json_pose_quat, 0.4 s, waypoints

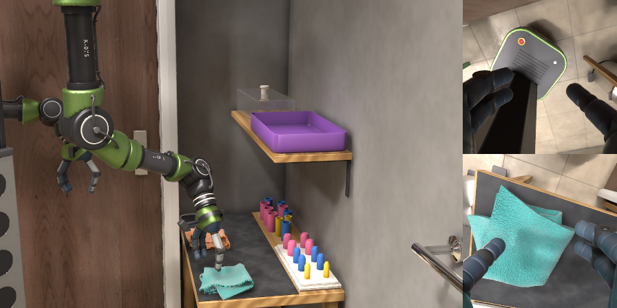R 342 -364 814, 2 0 -100, 35 94 0, 72, tips 0 -45 145, 12 44 146, -12 44 146. L 258 60 955, 0 0 -100, 45 -89 0, 56, tips 0 37 145, 12 -36 147, -12 -36 146. Base. Camera -812 -1319 1480, 77 59 -24, 61 -79 0
{"right": {"position": [0.342, -0.364, 0.814], "rotation": [0.011, 0.176, 0.984, 0.000], "gripper": 0.072, "thumb": [0.000, -0.045, 0.145], "index": [0.012, 0.044, 0.146], "middle": [-0.012, 0.044, 0.146]}, "left": {"position": [0.258, 0.060, 0.955], "rotation": [0.000, -0.973, -0.232, -0.001], "gripper": 0.056, "thumb": [0.000, 0.037, 0.145], "index": [0.012, -0.036, 0.147], "middle": [-0.012, -0.036, 0.146]}, "base": [0.000, 0.000, 0.000]}

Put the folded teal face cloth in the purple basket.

{"right": {"position": [0.360, -0.389, 0.820], "rotation": [-0.007, 0.024, 1.000, 0.017], "gripper": 0.064, "thumb": [0.000, -0.042, 0.146], "index": [0.012, 0.041, 0.146], "middle": [-0.012, 0.040, 0.146]}, "left": {"position": [0.258, 0.061, 0.955], "rotation": [-0.002, -0.972, -0.236, -0.001]}}
